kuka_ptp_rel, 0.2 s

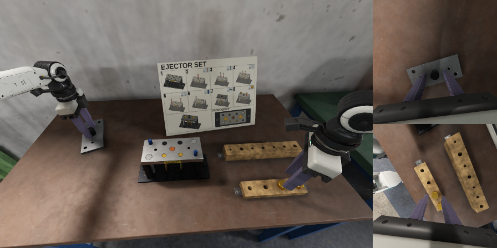R joints 112 73 -119 127 90 -80 -5, 351 -309 79, 0 0 -100, 85 -53 0, 42. L joints 91 42 -107 51 -79 78 -68, 588 410 39, 0 0 -100, 97 24 0, 56. Torso joints 355. Base. Camera 152 0 506, 71 0 -71, 0 -100 0

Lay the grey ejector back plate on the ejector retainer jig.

L: PTP_REL {A1 -0.61, A2 -0.16, A3 -0.01, A4 -0.34, A5 -0.01, A6 -0.54, A7 -0.16}
